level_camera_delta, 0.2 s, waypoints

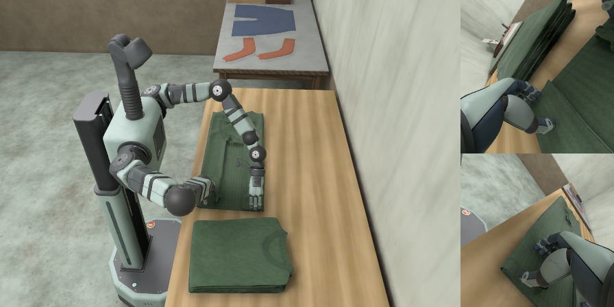R -111 1167 1006, 1 100 0, 7 0 100, 48, tips 13 9 104, 18 70 105, 3 70 105, -11 70 102. L 82 1167 984, 0 100 -1, 6 1 100, 48, tips 12 -9 104, 18 -70 105, 3 -70 105, -11 -70 102. Base. Camera 1188, -1 67 74, 100 1 0

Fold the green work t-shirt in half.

R500506501500500500501t500500500i500500500r500500500 L500505500500498500499i500500500m500500500r500500500 B500500500
